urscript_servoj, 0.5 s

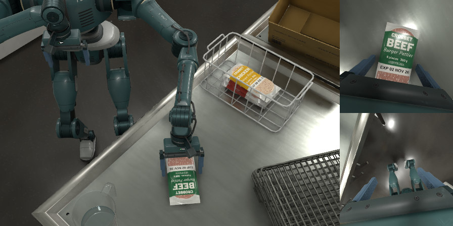R joints 101 10 -71 99 -75 109 -86, 352 21 236, 0 0 -100, 0 -100 0, 110. L joints 82 40 -85 51 80 -65 13, 675 375 31, 38 0 -93, 1 -100 0, 110. Torso joints 362. Camera 1237 289 1088, -61 5 -79, 7 100 1
servoj([1.7643, 0.1682, -1.2313, 1.7309, -1.3101, 1.8990, -1.5021]) # right
rq_move(0) # right
servoj([1.4342, 0.6942, -1.4775, 0.8897, 1.4025, -1.1315, 0.2285]) # left
rq_move(0) # left
set_torso([0.362])

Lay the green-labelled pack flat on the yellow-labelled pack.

servoj([1.4111, 0.6559, -1.4707, 0.8204, 1.4030, -1.1033, 0.1969]) # left
